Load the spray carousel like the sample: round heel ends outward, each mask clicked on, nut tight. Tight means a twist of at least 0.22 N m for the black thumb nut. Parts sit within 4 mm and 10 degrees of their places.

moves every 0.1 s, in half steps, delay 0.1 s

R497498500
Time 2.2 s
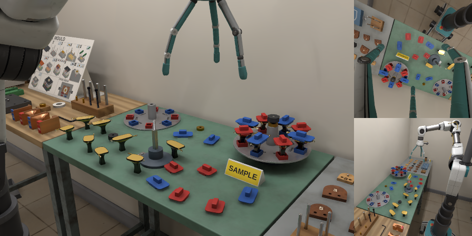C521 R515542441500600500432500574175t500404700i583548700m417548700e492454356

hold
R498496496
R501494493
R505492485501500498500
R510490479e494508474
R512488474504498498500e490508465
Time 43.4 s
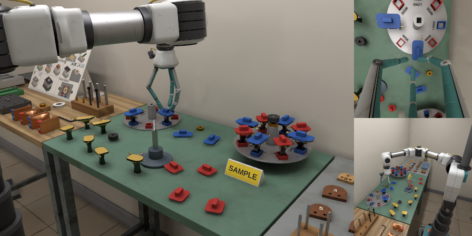C521 R489598538500600505598499519031t500478699i519511700m481511700e502516446

R508460359496502502500
R509460357494502500500
R509460357494504500500
R507464356
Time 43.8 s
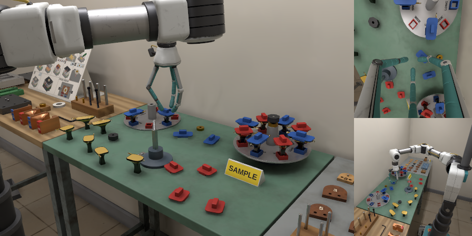C521 R491592516500600505598499518031t500478699i519511700m481511700e509512426

R507470356
R509480355494502500500e505492362
R507496356494502500500e498500361
R509514360494502500500e491508363
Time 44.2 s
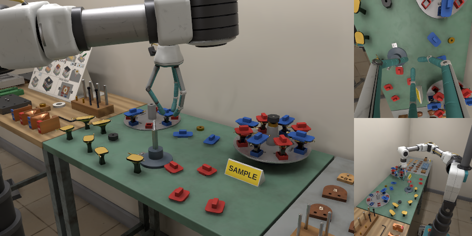C521 R492587494500600503599499517031t500478699i519511700m481511700e511510405

R506540373
R506564389496502499500
R503592416497502500500
R502608439497502500500
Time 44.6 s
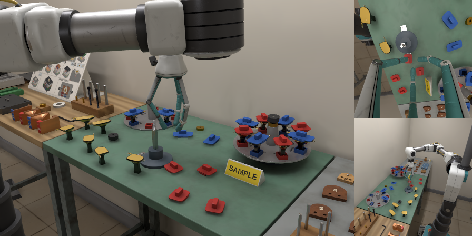C521 R494592473500600501599500516031t500478699i519511700m481511700e510512386

R500606463
R498588480
R497556492
R497528497
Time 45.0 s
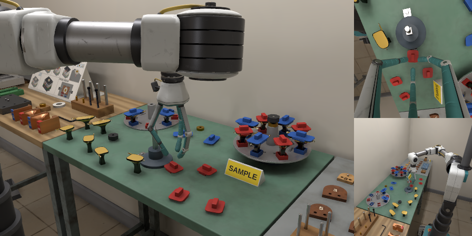C521 R495608465500600500599500515031t500478699i519511700m481511700e508519380

hold
hold
hold
hold
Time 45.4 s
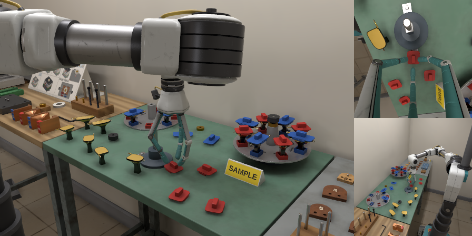C521 R495612465500600500599500515031t500478699i519511700m481511700e508520380

R499510502t500504500i495497500m505497500
R499520502e500502503
R499524502t500504501i495497500m505497500
R499520502t500504500i495497500m505497500
R497512500t500505500i495497500m505497500
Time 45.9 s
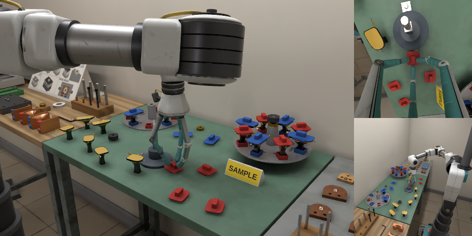C521 R495614465500600500599500515021t500482700i514508700m486508700e509520380

R497506500t500506500i495497500m505497500
Rt500505500i495497500m505497500
Rt500503499i495497498m504498498
Rt500507497i489493495m511494495
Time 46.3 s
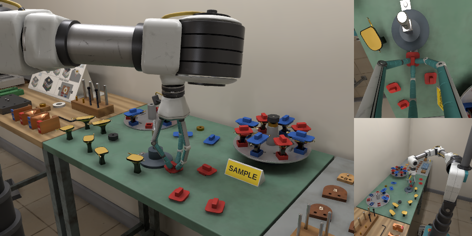C521 R495616465500600500599500515011t500487700i509506701m490506700e509521381

Rt500513495i483489492m517490492
Rt500514494i483489491m517490492
R497496500t500513495i483489492
R496486499
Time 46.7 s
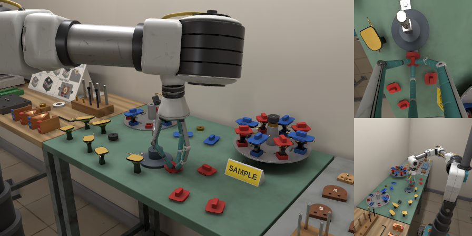C521 R495616465500600500599500515008t500488699i508506699m491505699e509521381

R493472499500498500500m516491493
R484460494500490500500i484488492
R472454489503480500500
R459450483503468500500
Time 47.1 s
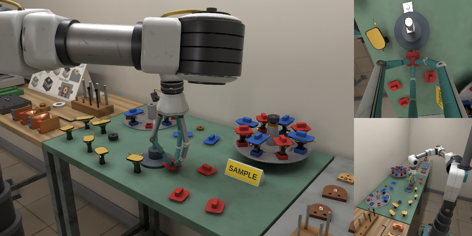C521 R494613465500600500599500517008t500488699i508506699m491505699e509520380

R450446478504460501500
R447446476502458501500
R447448476502458501500
R456460481502466501500
